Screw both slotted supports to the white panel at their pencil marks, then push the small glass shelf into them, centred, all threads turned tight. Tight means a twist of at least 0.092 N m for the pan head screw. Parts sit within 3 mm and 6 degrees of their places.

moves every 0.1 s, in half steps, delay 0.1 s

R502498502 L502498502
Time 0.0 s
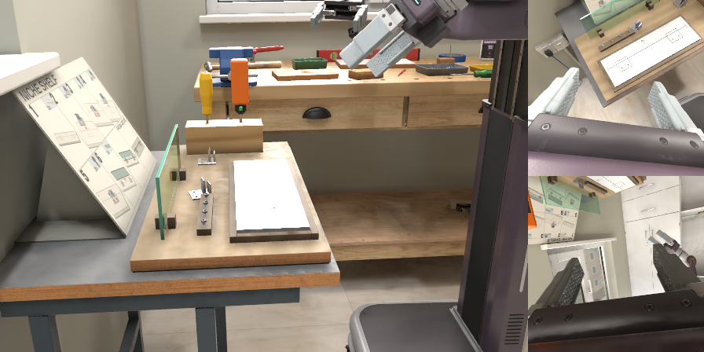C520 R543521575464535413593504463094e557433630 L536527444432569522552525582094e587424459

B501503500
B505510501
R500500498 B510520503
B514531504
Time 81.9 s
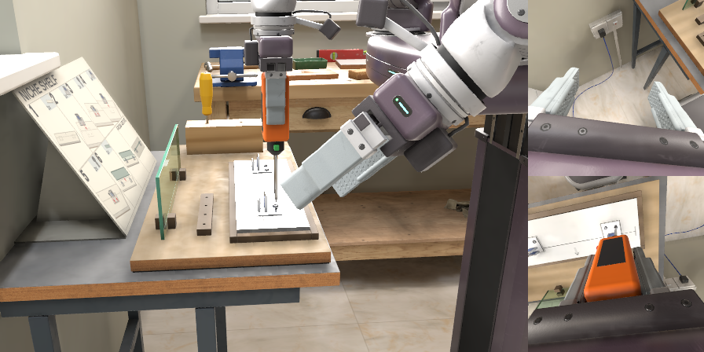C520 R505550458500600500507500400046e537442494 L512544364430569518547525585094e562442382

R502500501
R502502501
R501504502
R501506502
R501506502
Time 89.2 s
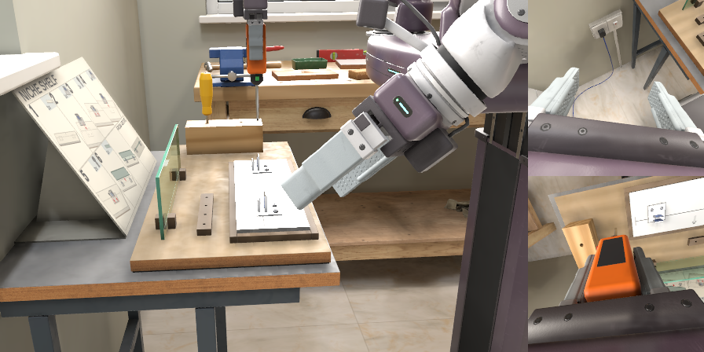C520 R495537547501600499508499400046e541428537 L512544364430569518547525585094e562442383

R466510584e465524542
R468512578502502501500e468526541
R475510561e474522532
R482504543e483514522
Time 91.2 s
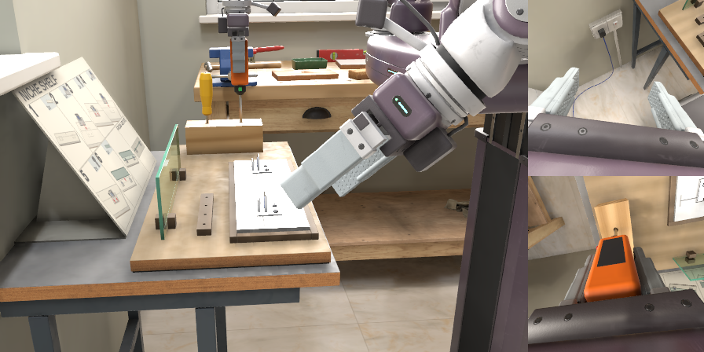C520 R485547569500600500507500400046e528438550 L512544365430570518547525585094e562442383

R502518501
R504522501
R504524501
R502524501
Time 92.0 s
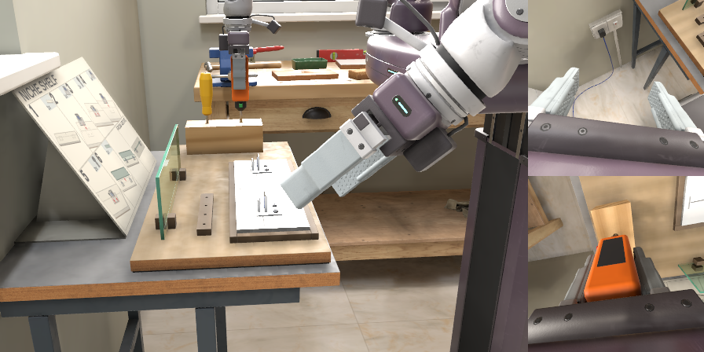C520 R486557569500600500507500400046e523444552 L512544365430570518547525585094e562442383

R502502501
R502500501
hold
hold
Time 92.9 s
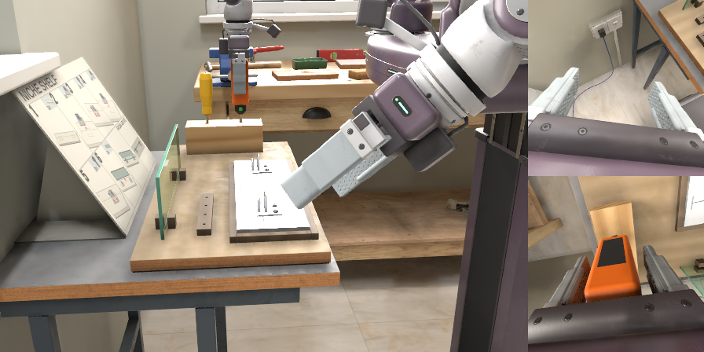C520 R486559569500600500507500400070e522445552 L512544364430569518547525585094e562442383

R502490501
R504474501
R502452501
R502434501
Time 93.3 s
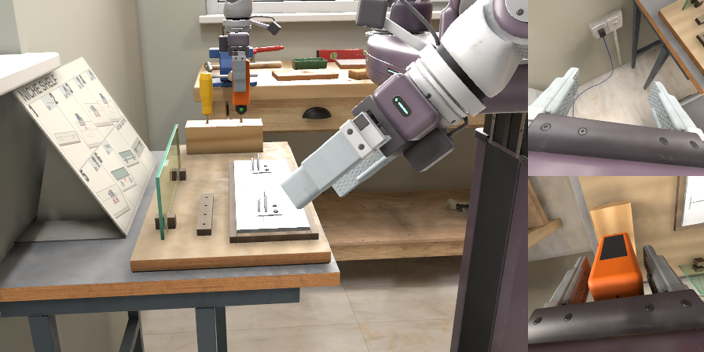C520 R486557569500600500507500400070e524443552 L512544365430570518547525585094e562442383

R504424501
R502424501
R499434498498496499500
R496450491496490499500
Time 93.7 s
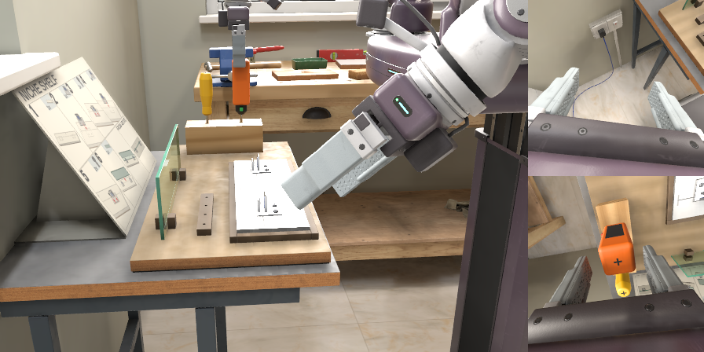C520 R486541569499600500507500400070e531435548 L512544364430569518547525585094e562442383

R488466476494480500500
R477482456490466499500
R466492437485450500462
R456496419482438503500
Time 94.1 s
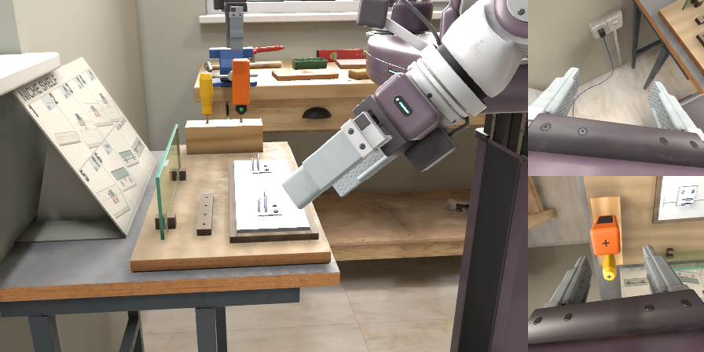C520 R483533563500600496523496403070e533432546 L513544364430569518547525585094e562442383

R450500405481432507500
R446502394478430511500
R446508388478432513500
R447518384479432515500
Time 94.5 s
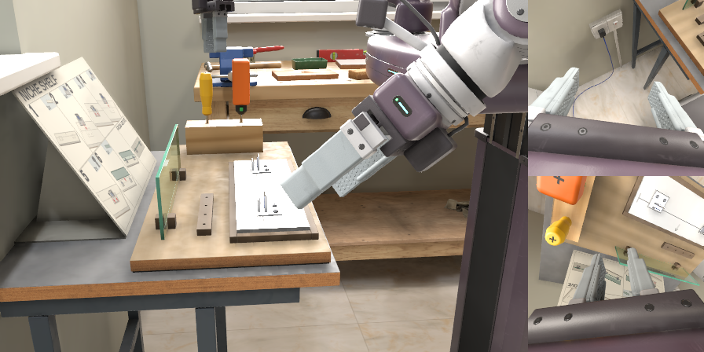C520 R474533546501599485561487422032e526435541 L512544364430570518547525585094e562442383

R455526392481440516500
R464534405483450516500
R473542418484460514500
R480548424486466513500
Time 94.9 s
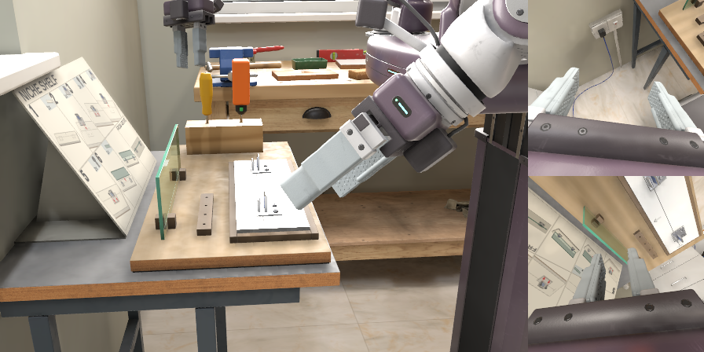C520 R462539520503596471592486464032e517442534 L512544364430570518547525585094e562442383

R480552428488470513500
R482556431490472512500
R483558433490474512500
R488558432490474512500
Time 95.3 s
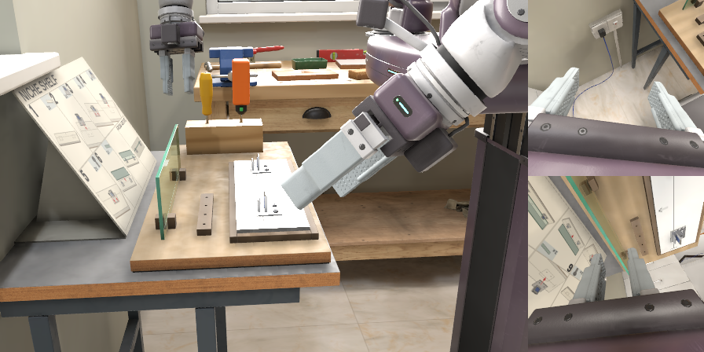C520 R458550504503593464599492489032e509452527 L512544364430569518547525585094e562442383

R489550443490478512500
R491538458493484509500
R494522476494490507500
R500510492
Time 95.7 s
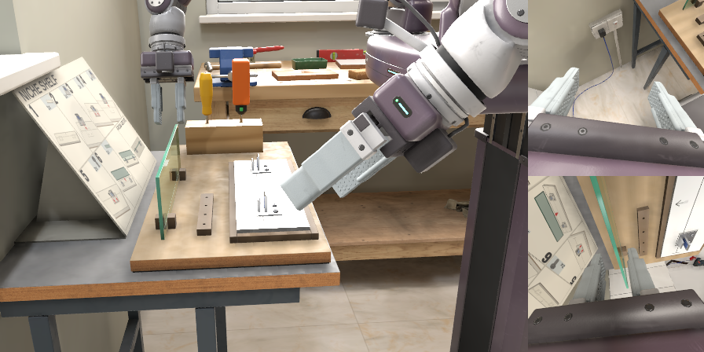C520 R455561491504591459600498506032e504461522 L512544364430570518547525585094e562442383

R502502501
hold
hold
R504516493
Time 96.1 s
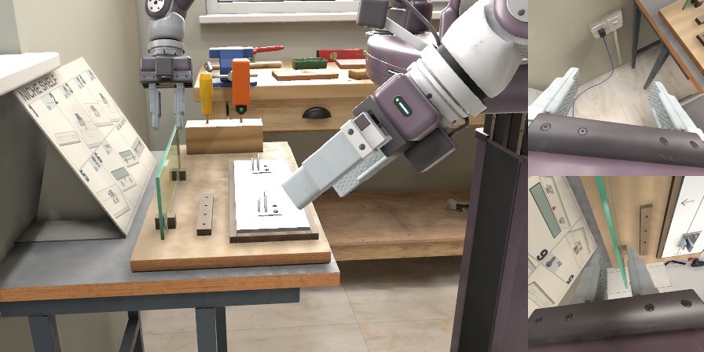C520 R455562489503590458600500508032e504462521 L512544364430569518547525585094e562442383

R504532485
R505538483
R505538483
R504534485
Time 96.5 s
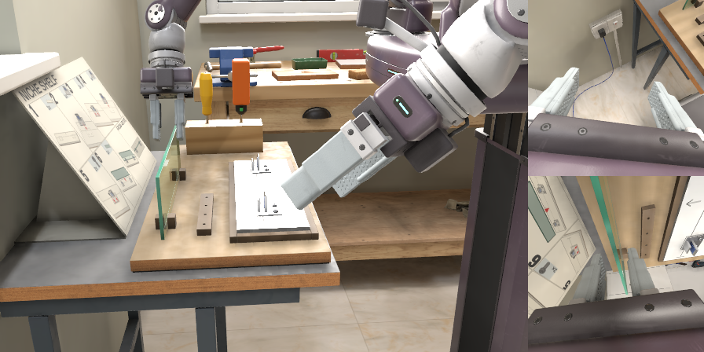C520 R456568487503591458600500507032e502467519 L512544364430569518547525585094e562442383

R503528488500500500468
R502514494
hold
hold
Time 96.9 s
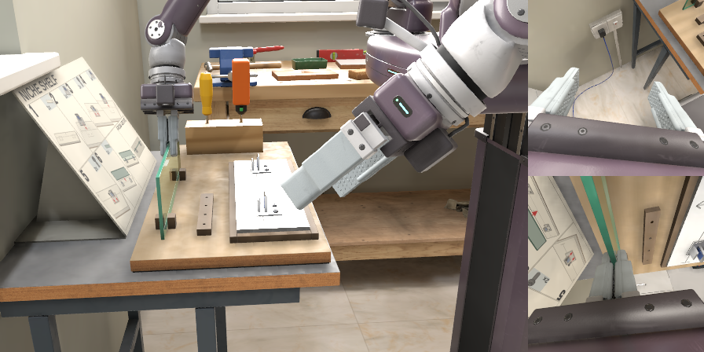C520 R456574484503591458600500508006e501471518 L512544364430569518547525585094e562442383

hold
R502494501500500500500
R502482501
R502464501
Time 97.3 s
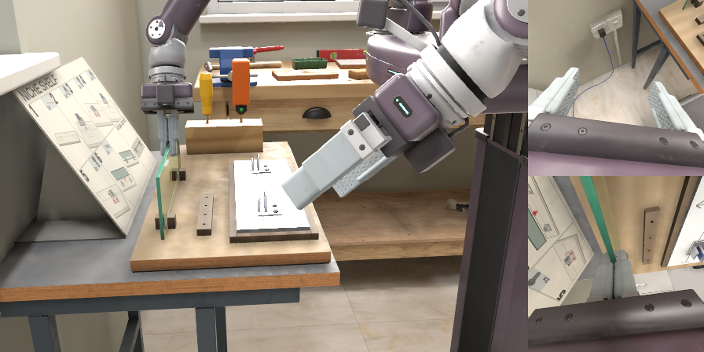C520 R456574484503591458600500507006e501471518 L512544364430569518547525585094e562442383

R503448503
R513440504
R526442505
R550456506
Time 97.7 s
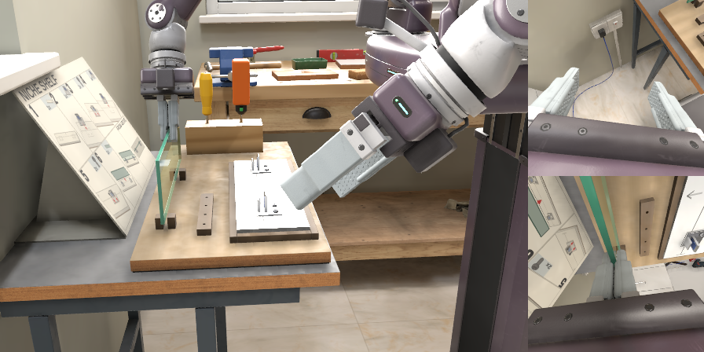C520 R457565484503591458600500507006e504464518 L512544364430569518547525585094e563442383

R577470507
R599474509
R611474510e557440503 Le498500501
R609474510
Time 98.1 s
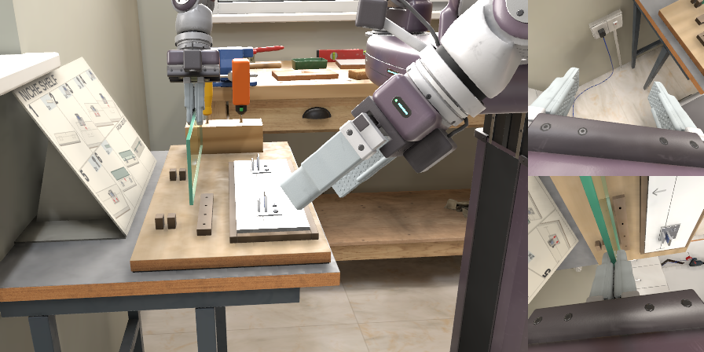C520 R472558485502591458600501507006e514452519 L512544364430569518547525585094e562442383

R601478509
R583486508
R562496507
R538510504
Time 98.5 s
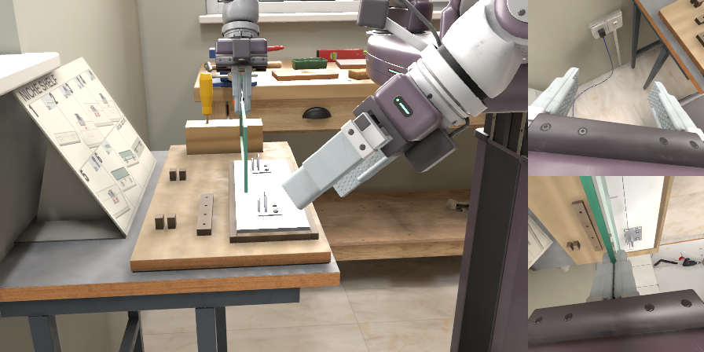C520 R493554487502591458600501507006e526442520 L513544364430569518547525585094e562442383

R520518503
R507512504
hold
hold
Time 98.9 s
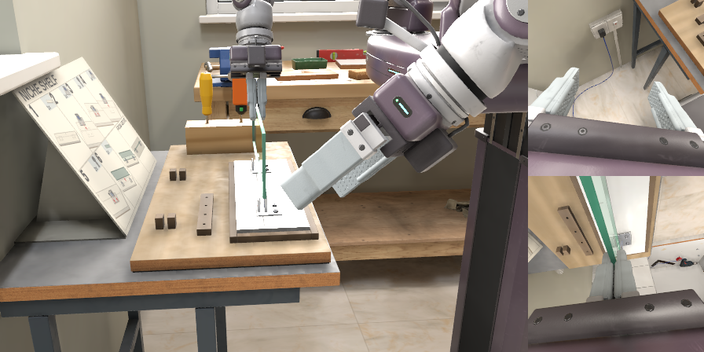C520 R498557487503591458600500507006e528443520 L512544364430569518547525585094e562442383

hold
hold
hold
R504498501
R504502499
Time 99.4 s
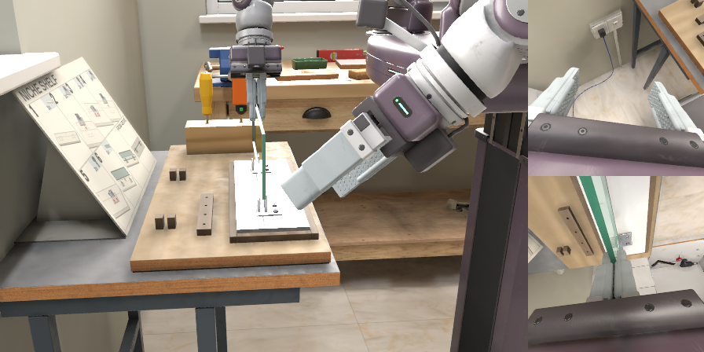C520 R498557487503591458600500507006e527443520 L512544364430569518547525585094e562442383

R502504501
R501506502
R503506503
R503506503
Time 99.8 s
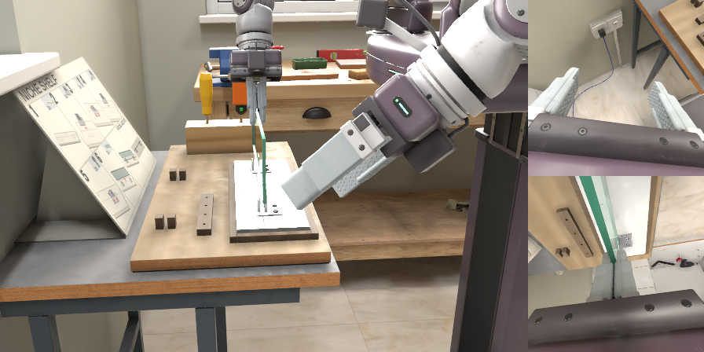C520 R498560487503591458600500507006e527445519 L512544364430569518547525585094e562442383

R503504503
R505504504
R505504504
R505504504500500500500
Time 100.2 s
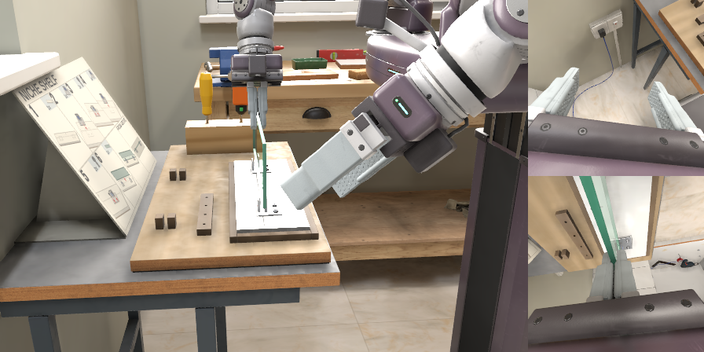C520 R498561487503591458600500507006e526446519 L512544364430569518547525585094e562442383

R503506503
R503506503
R503506503
R503506503
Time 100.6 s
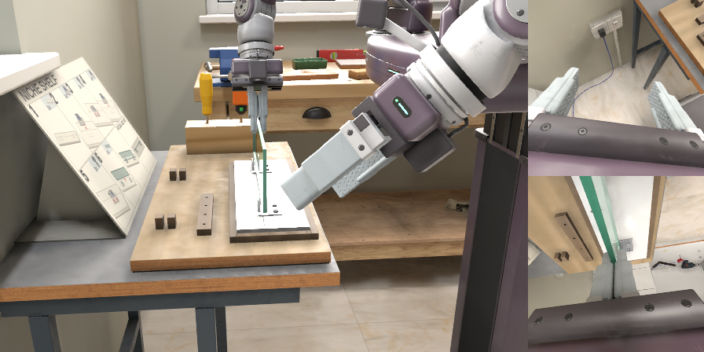C520 R498564487503591458600500507006e526448519 L512544364430569518547525585094e562442383

R503508503
R503508503
R501506502
R501506502
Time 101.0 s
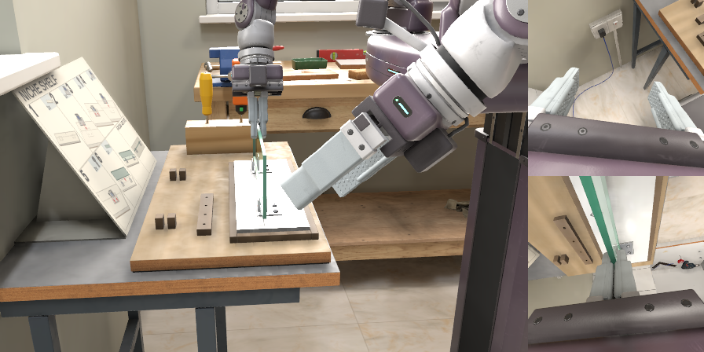C520 R498566487502591458600501507006e525450519 L512544364430569518547525585094e562442383

R503506503
R503504503
R503500503
R503500503
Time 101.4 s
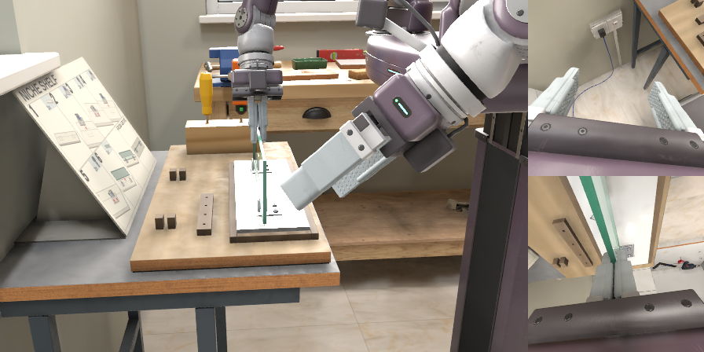C520 R498568487503591458600500507006e524452519 L512544364430569518547525585094e562442383

hold
hold
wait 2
R501496502
hold
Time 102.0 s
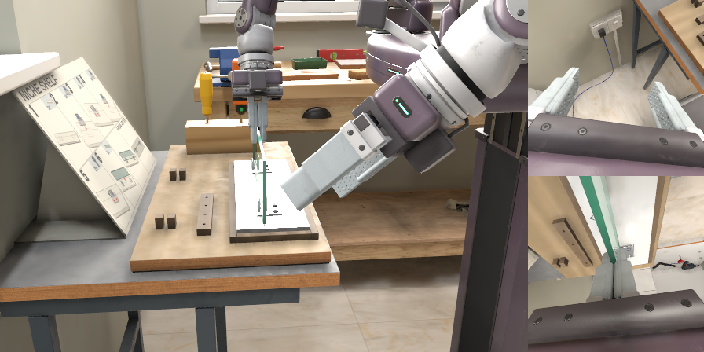C520 R498568487503591458600500507006e524452519 L512544364430569518547525585094e562442383

hold
hold
R501498502499500502528
hold
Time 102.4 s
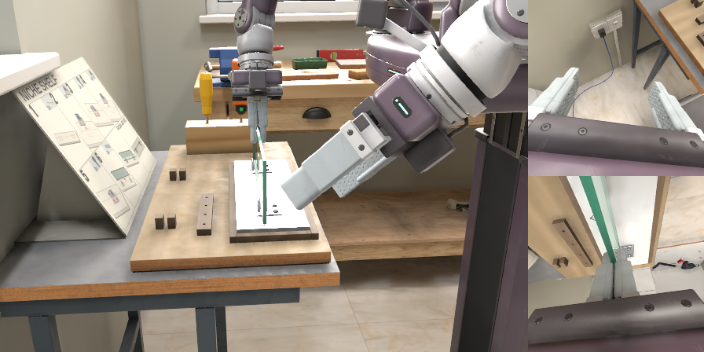C520 R498568487503591458600500507006e523452519 L512544364430569518547525585094e562442383

R503498503500500500500
hold
hold
R502488509
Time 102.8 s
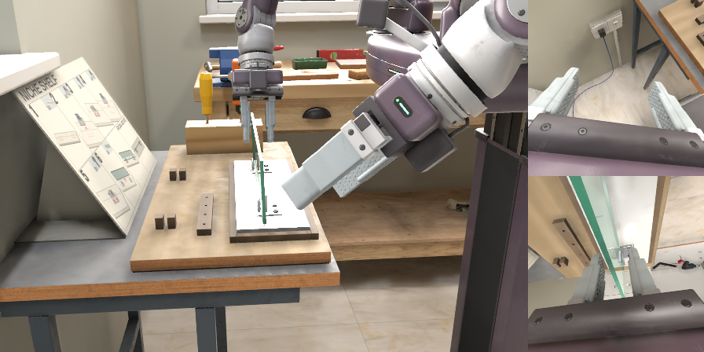C520 R498568487503591458600501507034e524452519 L512544364430569518547525585094e562442383

R502470517
R502454523
R505446528
R507438533
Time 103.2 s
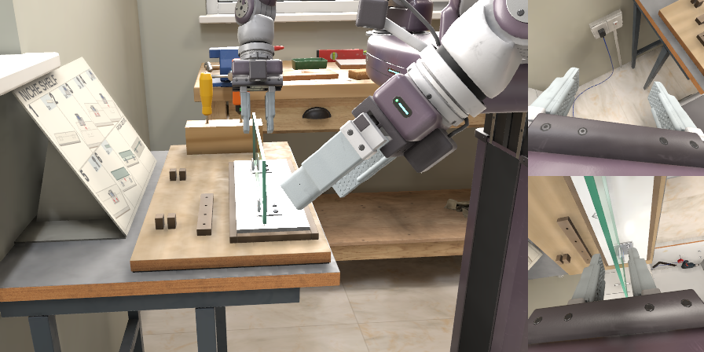C520 R498563490502591458600501507034e526447521 L512544364430569518547525585094e562442383

R510432538
R511442534
R510460525
R505480514
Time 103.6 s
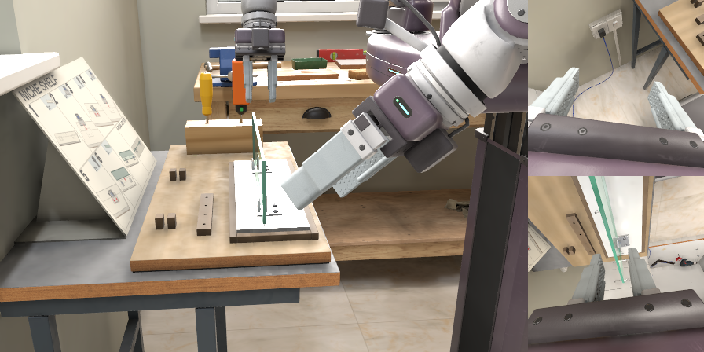C520 R499550496502590457600501507034e534437526 L512544364430569518547525585094e562442383

hold
R501498502
R501498502
hold
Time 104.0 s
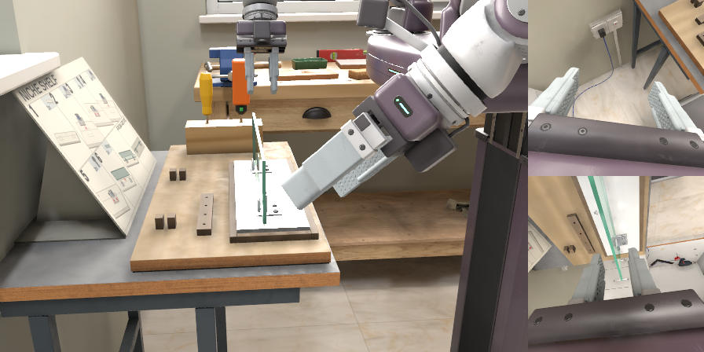C520 R500547498502591458600501507034e535436527 L512544364430569518547525585094e562442383

hold
hold
hold
hold
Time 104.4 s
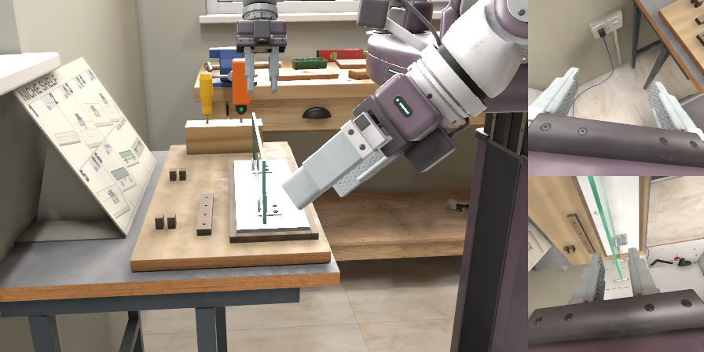C520 R500547498503591458600501507034e535436527 L512544364430569518547525585094e562442383

hold
hold
hold
hold
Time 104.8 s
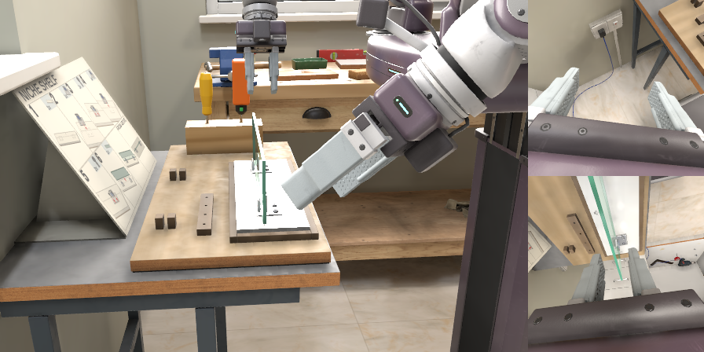C520 R500547498503591458600500507034e535436527 L512544364430569518547525585094e562442383

done
